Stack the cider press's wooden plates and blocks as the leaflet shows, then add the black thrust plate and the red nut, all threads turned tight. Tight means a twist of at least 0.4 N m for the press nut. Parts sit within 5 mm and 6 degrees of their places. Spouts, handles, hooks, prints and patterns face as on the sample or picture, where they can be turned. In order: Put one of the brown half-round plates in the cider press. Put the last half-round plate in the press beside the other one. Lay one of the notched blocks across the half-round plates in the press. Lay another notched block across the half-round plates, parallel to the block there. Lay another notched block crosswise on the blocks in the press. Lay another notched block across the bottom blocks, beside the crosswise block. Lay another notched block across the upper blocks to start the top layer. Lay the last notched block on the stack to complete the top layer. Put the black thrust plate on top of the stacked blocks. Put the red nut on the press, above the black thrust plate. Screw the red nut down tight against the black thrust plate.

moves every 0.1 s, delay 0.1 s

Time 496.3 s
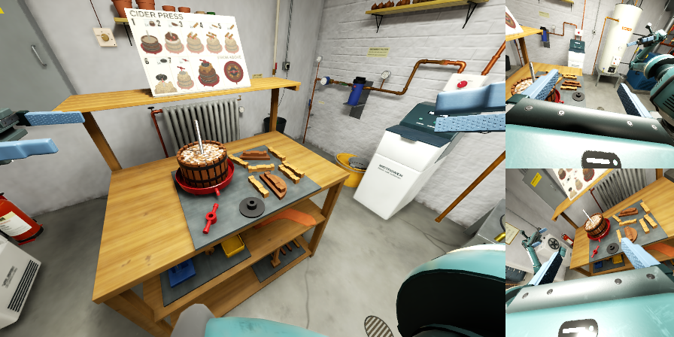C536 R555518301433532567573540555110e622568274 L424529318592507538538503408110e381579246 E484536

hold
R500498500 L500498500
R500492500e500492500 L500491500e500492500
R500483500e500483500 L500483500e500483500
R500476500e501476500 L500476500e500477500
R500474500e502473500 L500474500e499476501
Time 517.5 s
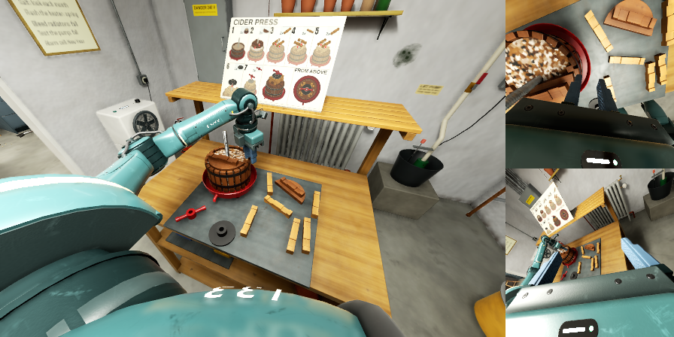C541 R591516236505532595590540482110e616566168 L501597375506600507564501423028e435563336 E532540

L517510502502480502500
L518510502503480502500
L518511502503481502500
L518511502503481502500
L518511501503481501500
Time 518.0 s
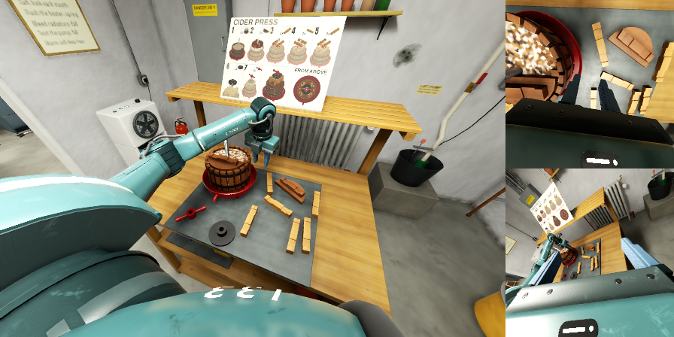C541 R591516236505532595590540482110e616566168 L511603377499599512587507451034e446566337 E532540

L518511501504481501500
L517511501504481501500
L517511501504481500500
L518511501505481500500
L518511501505481500500
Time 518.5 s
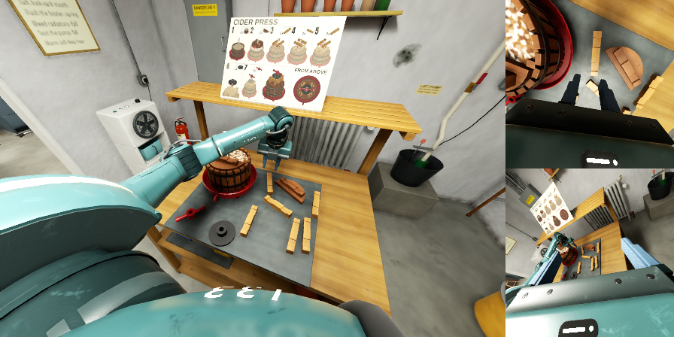C541 R591516236505532595590540482110e616566168 L520609377492598518598511485034e457569336 E532540

L518511501505481500500
L517511500505481500500e521501497
L517511500506481500500e520498498
L518510500506481499500
L518510499506481499500e521499496
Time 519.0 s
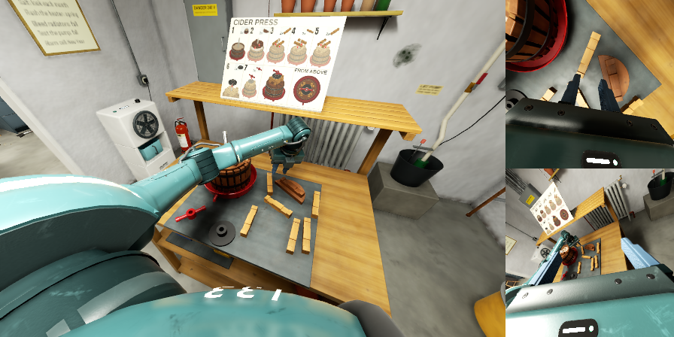C541 R591516236505532595590540482110e616566168 L529615377485596524597510521034e469569334 E532540

L518510498506482499500e521497496
L517511499507482498500e522498495
L518511499507482498500e523499493
L520512497507482498500e526496492
L523513496506486499500e527496489
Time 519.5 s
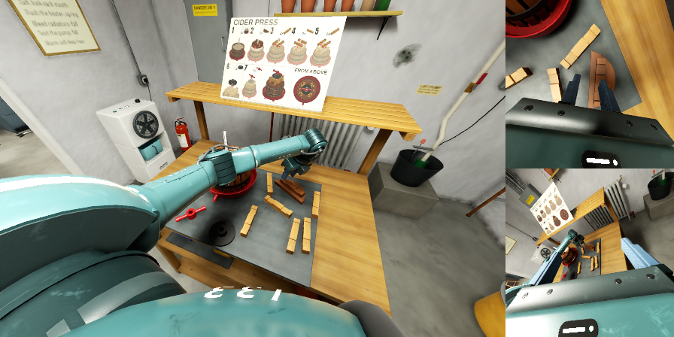C541 R591516236505532595590540482110e616566168 L539621376479593529585503552034e481568331 E532540

L523514495504490499500
L516511496502495499500
L508505498
L502502500
hold
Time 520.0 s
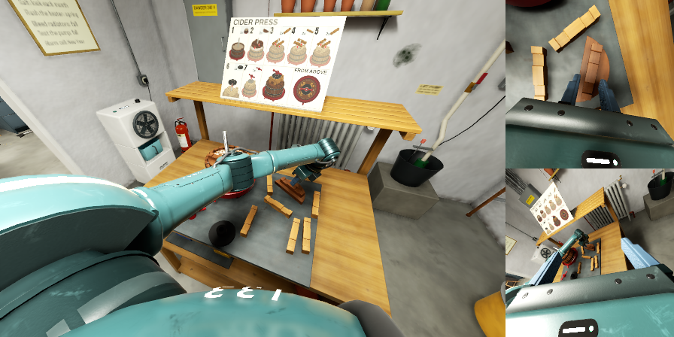C541 R591516236505532595590540482110e616566168 L546625374477592531580500560034e490568327 E532540

hold
hold
hold
L501507500500500501500
L502515501
L503521501
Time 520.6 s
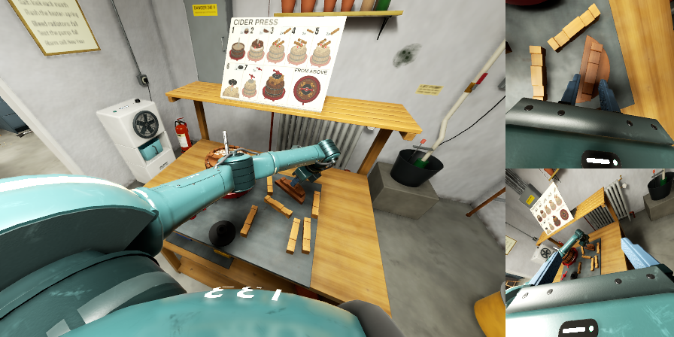C541 R591516236505532595590540482110e616566168 L546628375476592531580501560034e492568326 E532540

L501523501500500501500
L501520500
L500514499
L500507500
hold
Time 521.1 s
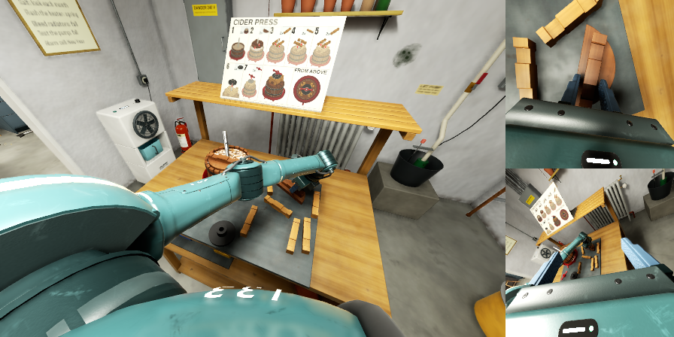C541 R591516236505532595590540482110e616566168 L547637375475592530580502560034e496570322 E532540

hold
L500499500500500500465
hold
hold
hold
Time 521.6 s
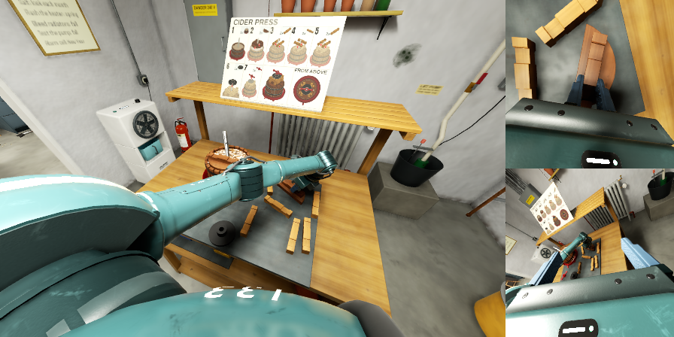C541 R591516236505532595590540482110e616566168 L547637375475592530580502560023e496570322 E532540

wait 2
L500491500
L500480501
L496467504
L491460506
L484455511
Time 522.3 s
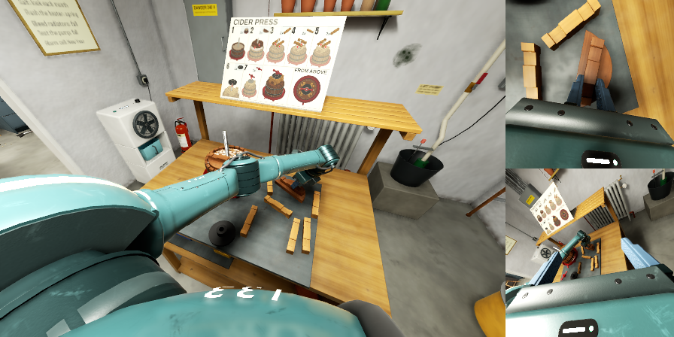C541 R591516236505532595590540482110e616566168 L546627376476592531580501560021e491567327 E532540

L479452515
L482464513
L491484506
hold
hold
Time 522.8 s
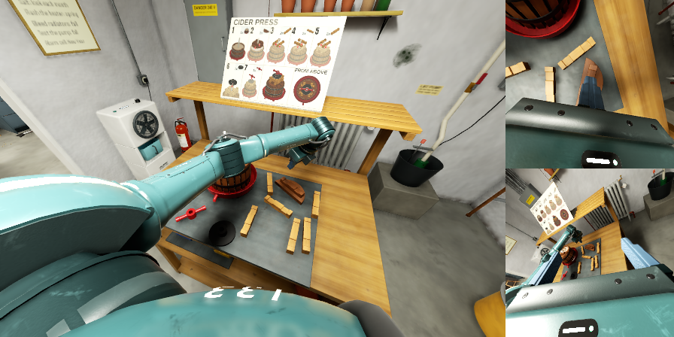C541 R591516236505532595590540482110e616566168 L539610381476592531580501560000e484561333 E532540

L504505497500500500535
L508512493
L514521488500501499500
L518528485
L515529488
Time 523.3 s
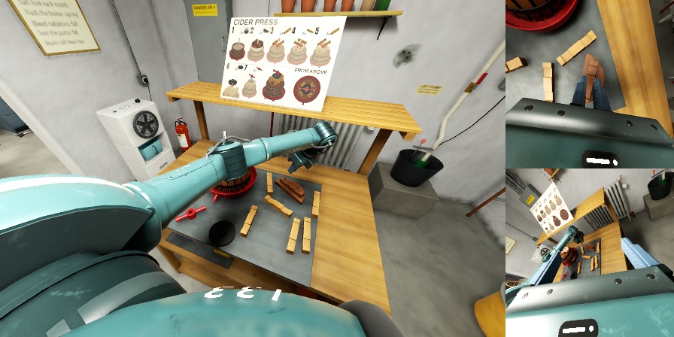C541 R591516236505532595590540482110e616566168 L543617377477592531581501559022e488565330 E532540

L510527492501501499500
L504518497
L501509499
hold
L500501500
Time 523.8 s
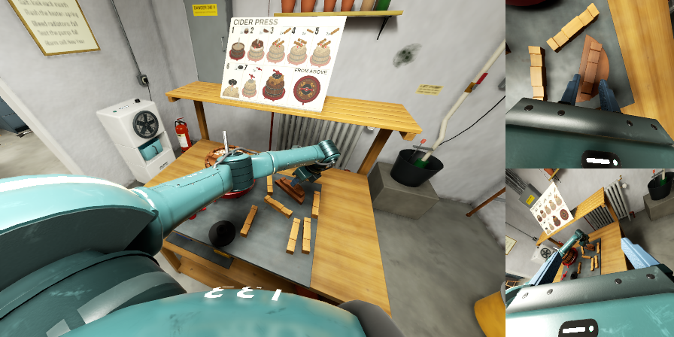C541 R591516236505532595590540482110e616566168 L546626374478592532581500559035e490568327 E532540

L500500500
hold
hold
hold
L500506501499500501500
L500513501
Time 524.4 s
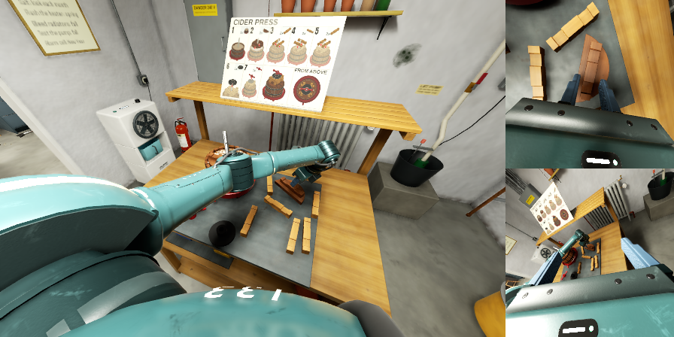C541 R591516236505532595590540482110e616566168 L546627375477592531581500559035e491568327 E532540

L501519500
L500521500
L500518500
L500513500
hold
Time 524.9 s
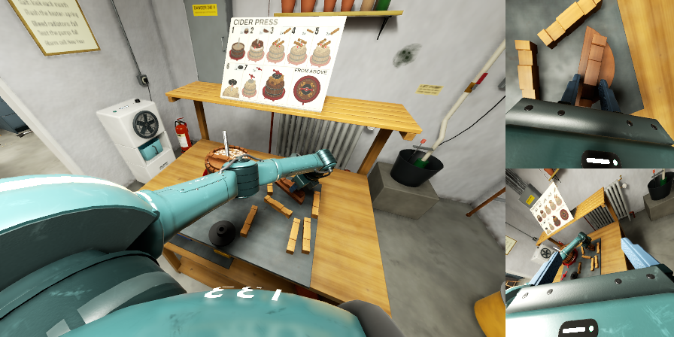C541 R591516236505532595590540482110e616566168 L546636375477592531581501559035e494570324 E532540

L500502500
L500500500500500500500
L500500500500500500465
hold
hold
hold
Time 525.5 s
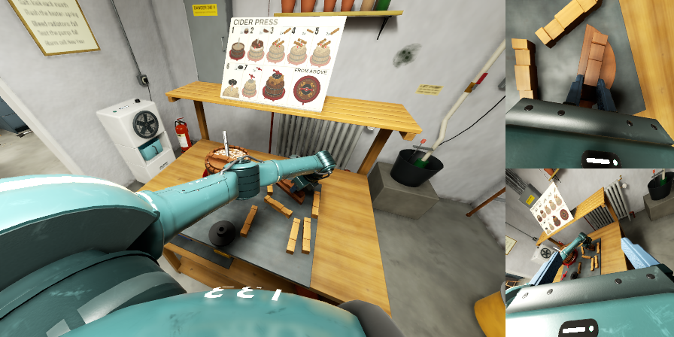C541 R591516236505532595590540482110e616566168 L546637375477592531581501559023e494570323 E532540

hold
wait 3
L500490500
L499480501
L495471505
L489466508
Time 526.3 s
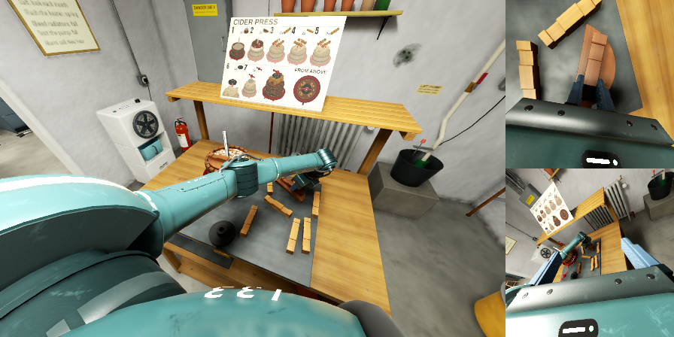C541 R591516236505532595590540482110e616566168 L546631375477592531581501559022e491568326 E532540

L483458512
L478453515
L474452517
L472454517499499501500
L467458518499494500500
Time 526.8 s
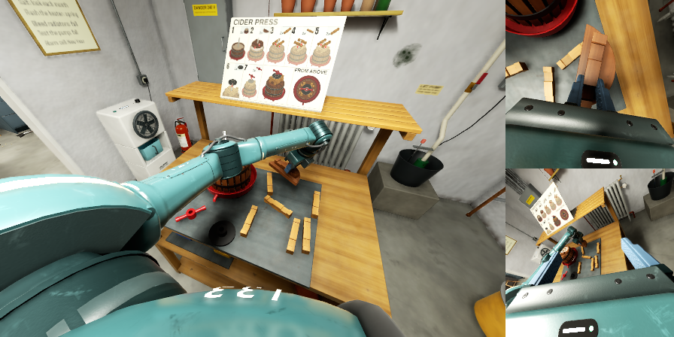C541 R591516236505532595590540482110e616566168 L536609382477592531581501559022e479560335 E532540

L462462518500489500500
L455470517500485500500e472483510
L451478517500483500500
L447488517500481500500
L446495516500481500500
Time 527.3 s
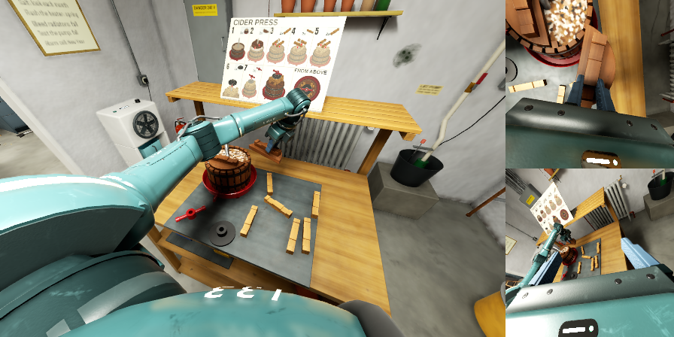C541 R591516236505532595590540482110e616566169 L513593392471593524565501576022e464553340 E532540

L445501515501481501500
L447506513501482501500
L454509511501486501500
L464509509501491501500
L478506506
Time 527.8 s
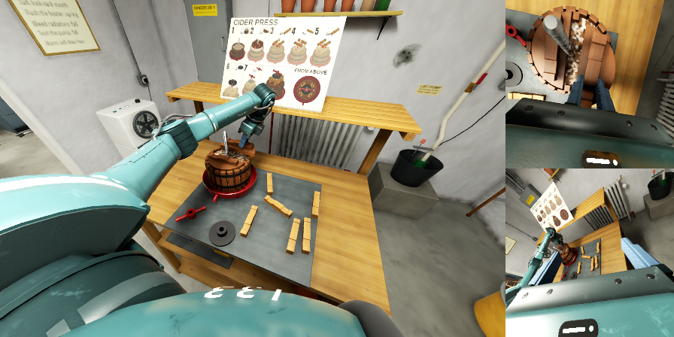C541 R591516236505532595590540482110e616566168 L487595399464592515540501592022e451554340 E532540

L491504502
L498501500
hold
L500499500
hold
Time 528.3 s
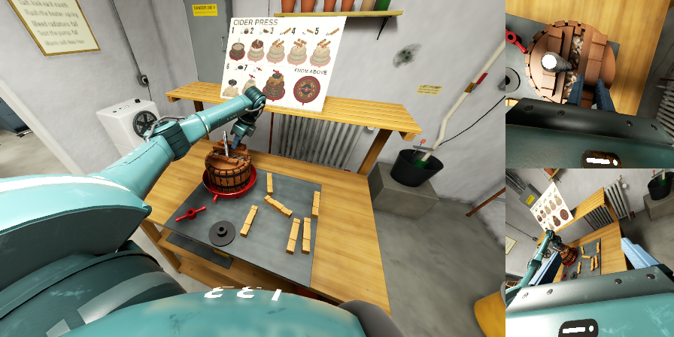C541 R591516236505532595590540482110e616566168 L483597400463592515538500592022e449554340 E532540

hold
L499502498
L498504497
L498506497
L499507497
L500508498
L500508499
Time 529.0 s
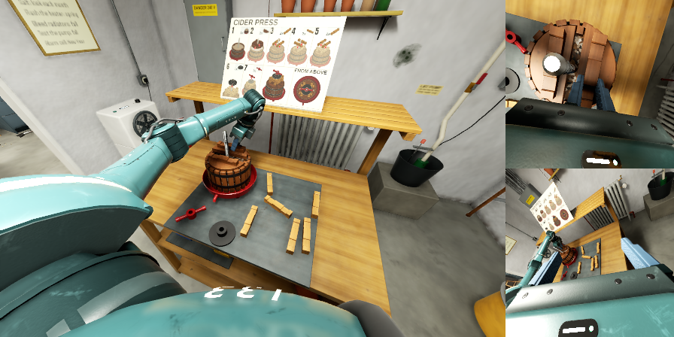C541 R591516236505532595590540482110e616566168 L482600399463592515538500592022e447556340 E532540

L500507500
L500506500
hold
L500501500
hold
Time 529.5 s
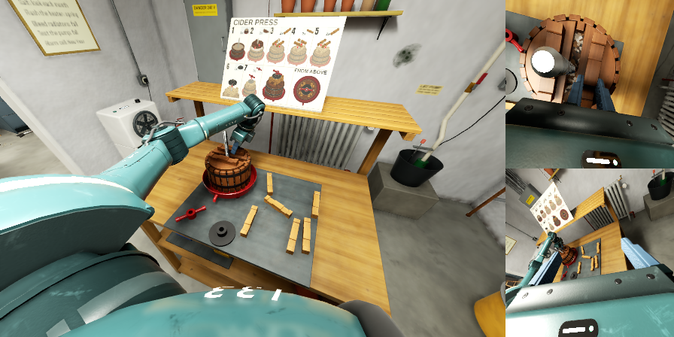C541 R591516236505532595590540482110e616566169 L482603399464592515538500592022e447557339 E532540

hold
L500501500500500500510
L500501500500500501506
hold
L500500500500500500500
hold
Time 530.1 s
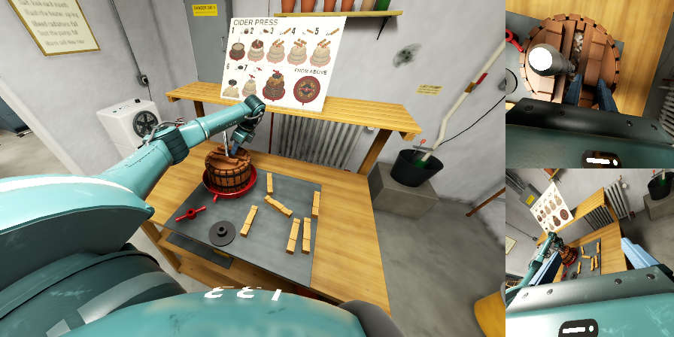C541 R591516236505532595590540482110e616566169 L482603399463592514538501592028e448557339 E532540

hold
hold
L500490500
L501481500
L503478499
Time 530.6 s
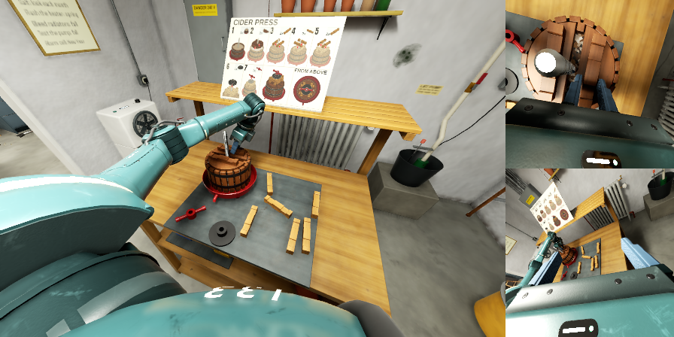C541 R591516236505532595590540482110e616566169 L482598399464592514538501592028e447556340 E532540

L507483497500502500500
L516490494499507499500
L525496492498513498500
L528501490497517498500
L528504490497519497500
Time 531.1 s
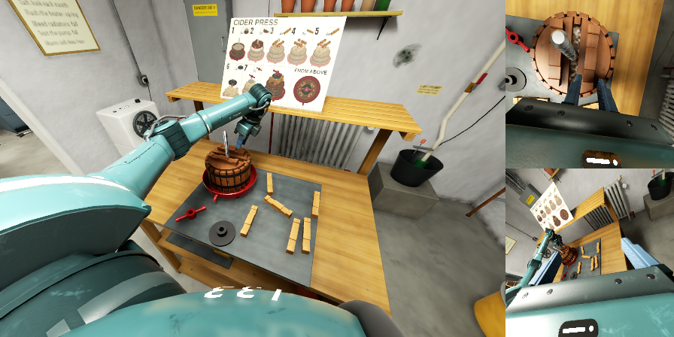C541 R591516236505532595590540482110e616566169 L493595395469593518556502583028e450554340 E532540

L528508491498520497500
L527510491499520498500
L526512491499520498500
L525514491499520498500
L522518492500520499500
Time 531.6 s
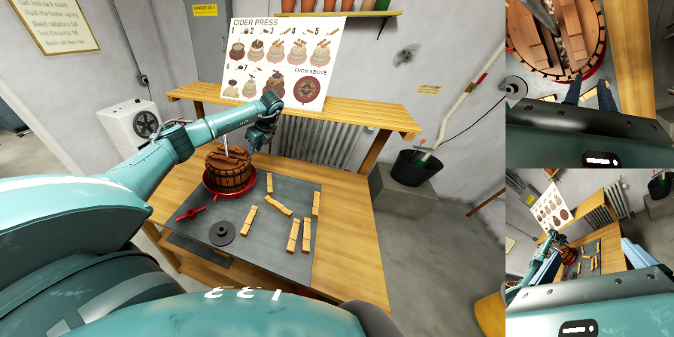C541 R591516236505532595590540482110e616566169 L505600390480595525580501560028e452557340 E532540

L520520492500520499507
L518522493501520499500
L516523494501520499500
L514525494502520500500
L513525494502520500500
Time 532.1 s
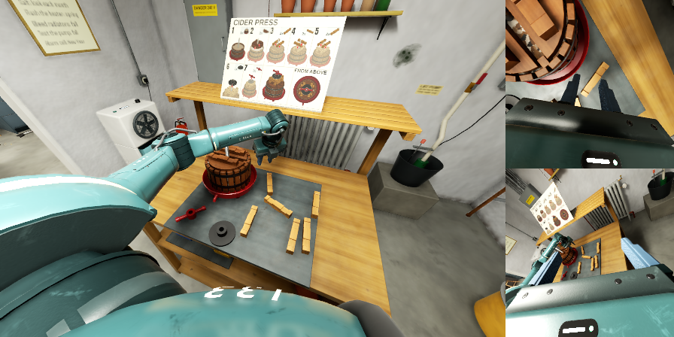C541 R591516236505532595590540482110e616566168 L515613386492594532597500524035e451562338 E532540

L512526494503520500500
L511526495503519500500
L509528496503516501500
L508526497502512501500
L505519498501507500500
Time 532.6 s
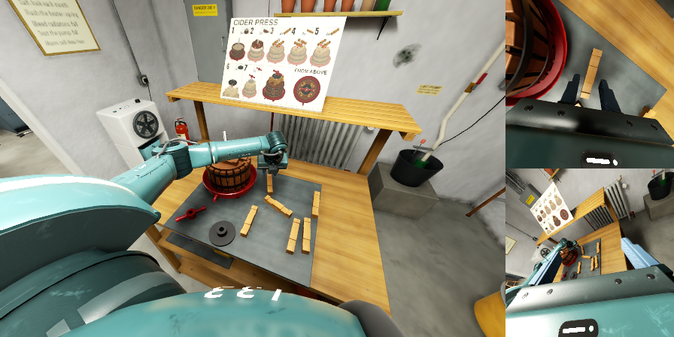C541 R591516236505532595590540482110e616566169 L520626384501593537600501497035e450568336 E532540

L502509500
L499504500
hold
hold
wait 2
L501507500
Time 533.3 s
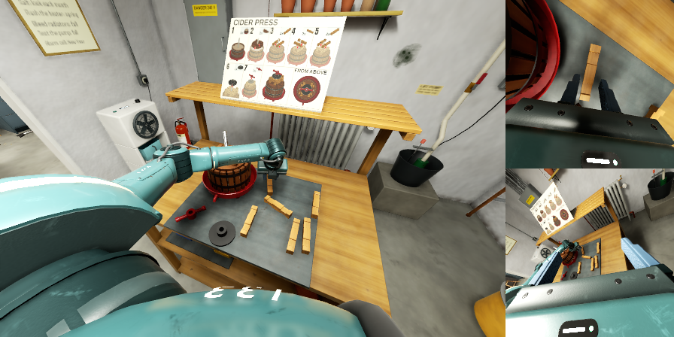C541 R591516236505532595590540482110e616566169 L520628384502593537600500495035e449569336 E532540

L501515500
L501522499500501501500
L500523500
L500520500
L500513500
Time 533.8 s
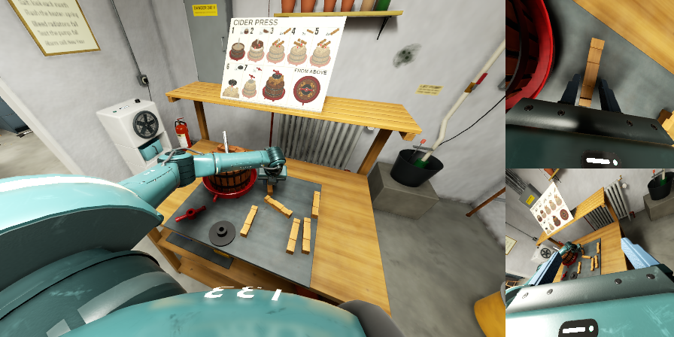C541 R591516236505532595590540482110e616566168 L520638384501593537600501494035e452573334 E532540

L501507499
L500503500
hold
L500499500500500500464
L500499500
hold
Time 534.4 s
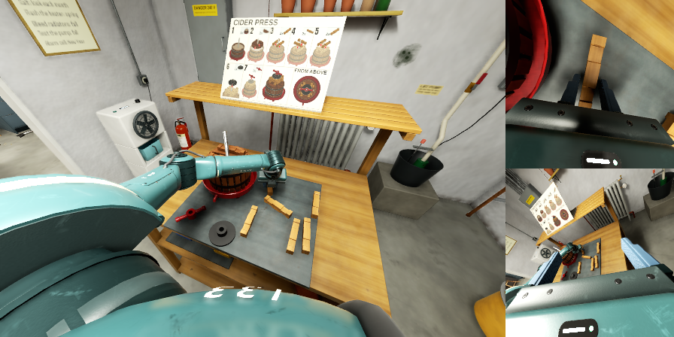C541 R591516236505532595590540482110e616566169 L521640384502593537600501494030e452573334 E532540

hold
hold
hold
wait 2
L500491500
L499481500
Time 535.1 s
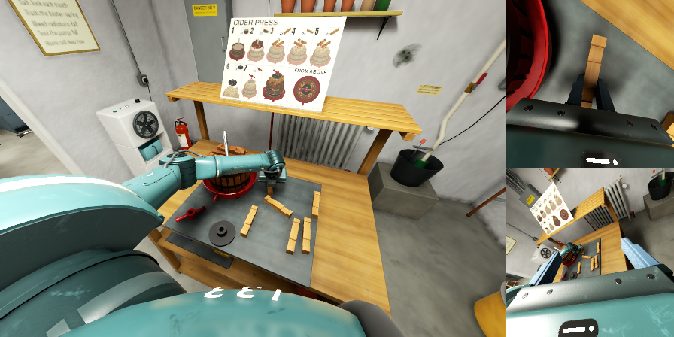C541 R591516236505532595590540482110e616566168 L521640384502593537600501494022e452573334 E532540

L494471499
L488465498
L483456498500502500500
L481451497500505500500
L480447497500510500500
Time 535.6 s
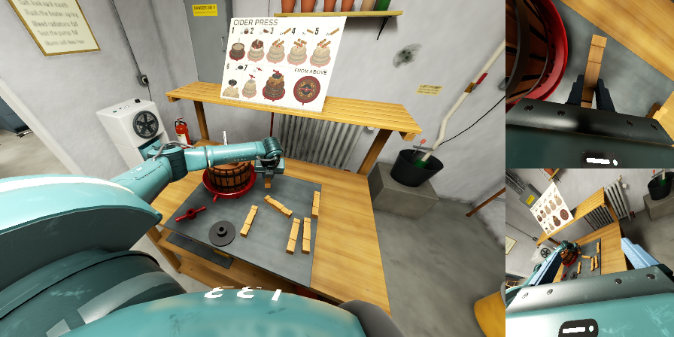C541 R591516236505532595590540482110e616566168 L515621383503593538600500492022e442565336 E532540

L478448498499514500500
L473451500500515500500
L467457502500515500500
L458467504500513500500
L452479507500510500500
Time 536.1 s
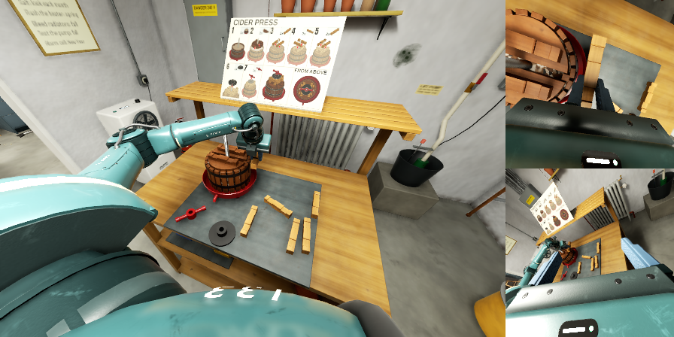C541 R591516236505532595590540482110e616566169 L501596383512593536595500468022e423554334 E532540

L455491508
L463499506
L478502504
L490502502
L497502501
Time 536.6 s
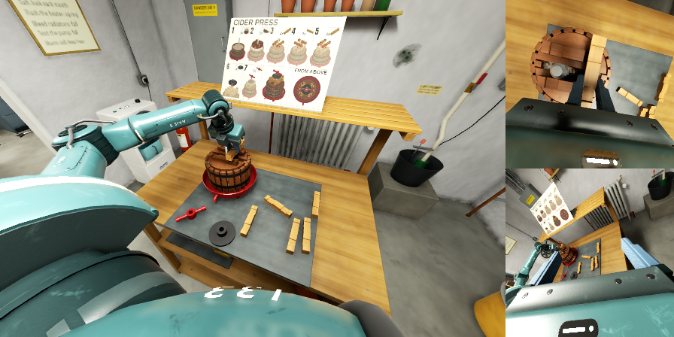C541 R591516236505532595590540482110e616566169 L483593386515593535592500462022e411551328 E532540

hold
hold
hold
hold
L500504499
L500508499
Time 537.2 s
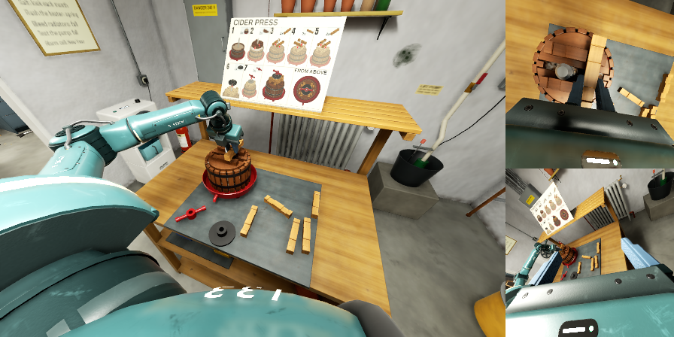C541 R591516236505532595590540482110e616566169 L482594386514593535592500462022e411551327 E532540

L500510499
L500509500
L500508500
L500507500
L500504500
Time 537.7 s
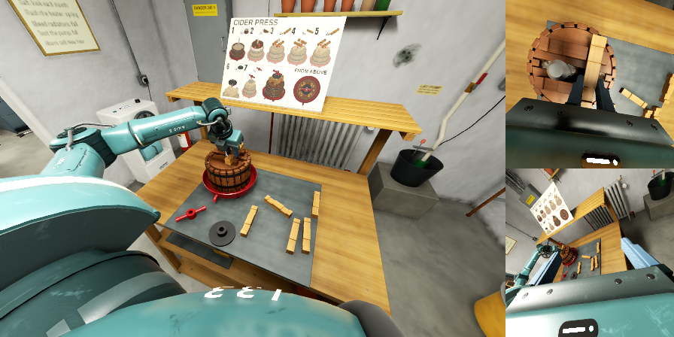C541 R591516236505532595590540482110e616566169 L482599386514593535592500462022e410552327 E532540

hold
hold
L500502500500501500510
L500502500500501500507
L500501500500500500500
hold
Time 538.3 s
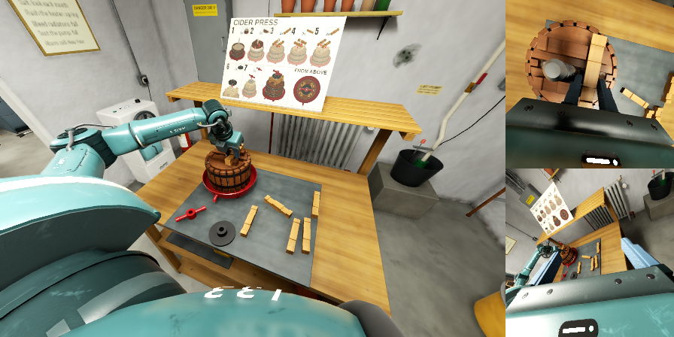C541 R591516236505532595590540482110e616566168 L482599386514593535592500461029e410552327 E532540

L500499500
hold
hold
L500491500
L500482500
L501479497
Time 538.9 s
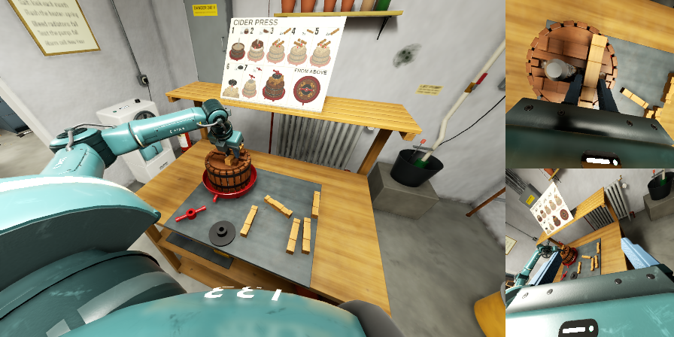C541 R591516236505532595590540482110e616566168 L482596386514592535592500461029e410551327 E532540

L502482492
L504489478
L507496464499499501500
L509506453498499501500
L511517450497499501506e496498497
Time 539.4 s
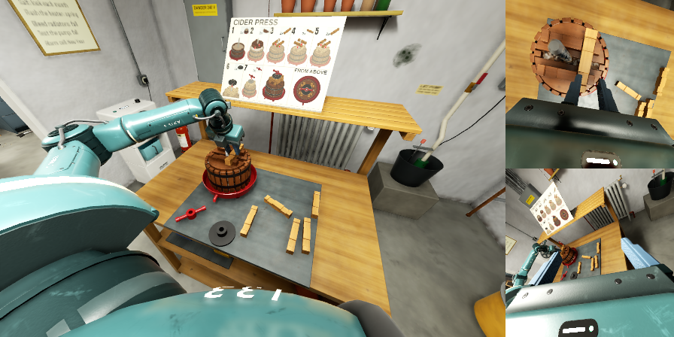C541 R591516236505532595590540482110e616566169 L485591372513593535593501462029e408550326 E532540

L512530453496499501500e500505499
L513538460496499501500e503512501
L513545464496499501500e508515503
L513546466497499501500
L513545464497500501500
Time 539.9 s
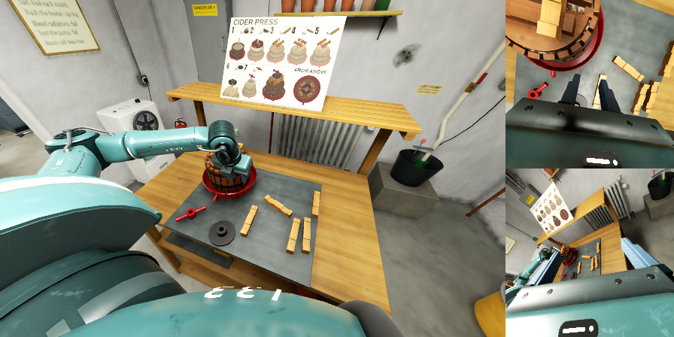C541 R591516236505532595590540482110e616566168 L490608353511595530593500464035e410555326 E532540

L514543464
L512536468499500500500
L510529474
L505517485
L502509493
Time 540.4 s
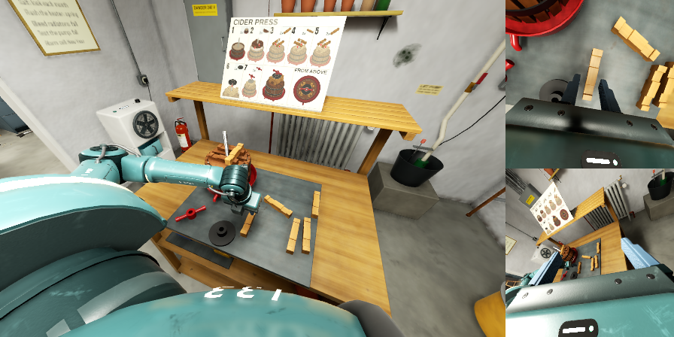C541 R591516236505532595590540482110e616566168 L496627337510596527593500464035e416565327 E532540

hold
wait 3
L500500500
hold
hold
L501507500
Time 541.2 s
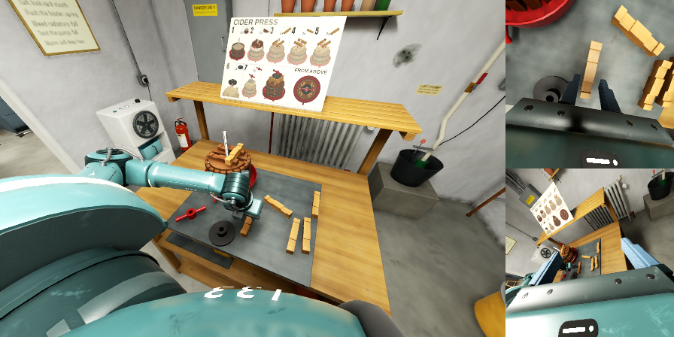C541 R591516236505532595590540482110e616566168 L496628336510596528593500464035e416565327 E532540

L501515500500500501500
L501521500
L500522501
L500519501
L500514500
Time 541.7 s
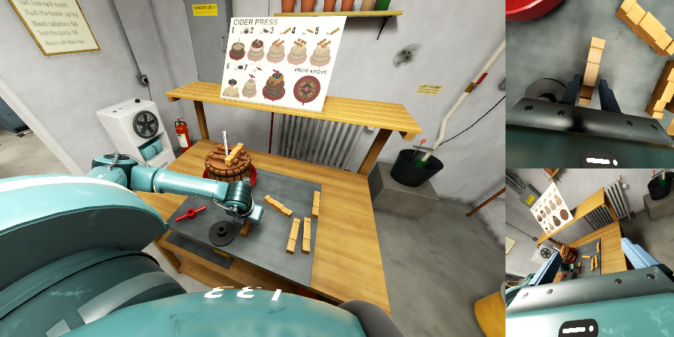C541 R591516236505532595590540482110e616566168 L497638336510596527593501464035e418569326 E532540

L500507500
hold
hold
L500500500500500500465
hold
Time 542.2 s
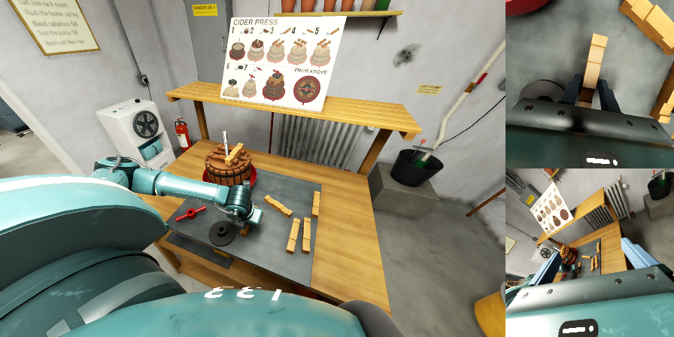C541 R591516236505532595590540482110e616566168 L497639336510596528593501464033e418570326 E532540

hold
hold
hold
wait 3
L500491500
L499480500
